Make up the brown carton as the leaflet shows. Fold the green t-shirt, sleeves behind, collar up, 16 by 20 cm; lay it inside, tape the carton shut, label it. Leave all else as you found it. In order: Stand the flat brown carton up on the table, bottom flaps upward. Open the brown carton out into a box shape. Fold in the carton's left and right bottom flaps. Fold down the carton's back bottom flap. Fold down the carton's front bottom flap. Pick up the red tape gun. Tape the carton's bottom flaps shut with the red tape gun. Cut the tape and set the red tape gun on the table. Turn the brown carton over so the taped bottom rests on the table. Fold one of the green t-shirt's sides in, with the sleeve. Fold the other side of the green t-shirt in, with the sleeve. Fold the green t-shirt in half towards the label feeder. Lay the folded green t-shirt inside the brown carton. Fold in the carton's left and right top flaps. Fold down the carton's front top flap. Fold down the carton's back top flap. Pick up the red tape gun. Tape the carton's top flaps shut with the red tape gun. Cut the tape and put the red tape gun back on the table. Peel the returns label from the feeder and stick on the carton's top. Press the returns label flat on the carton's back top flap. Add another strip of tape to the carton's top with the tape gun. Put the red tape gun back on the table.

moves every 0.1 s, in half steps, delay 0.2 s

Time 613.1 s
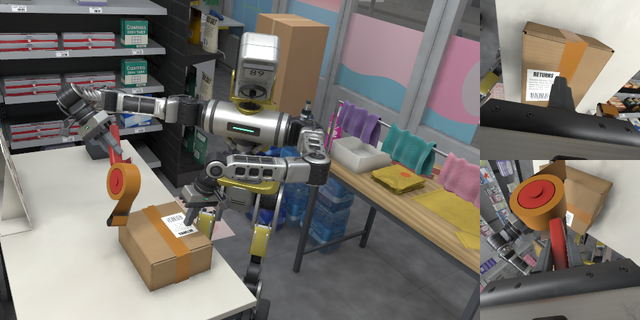C528 R427657546568571483440568542022e396645622 L483695519469595500423475442000e572643530

R534492548515506481500
R535496550513506482500
R534502548512506485500
R530506545511504487500
R528508542510502488500
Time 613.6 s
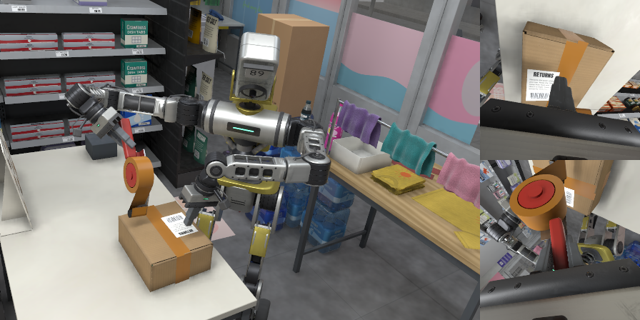C528 R436656559577563489452568555022e396647633 L483695519469595500423475442000e572643530

R525512536506502490500
R520514530504502494500
R510508520503502496500
hold
hold
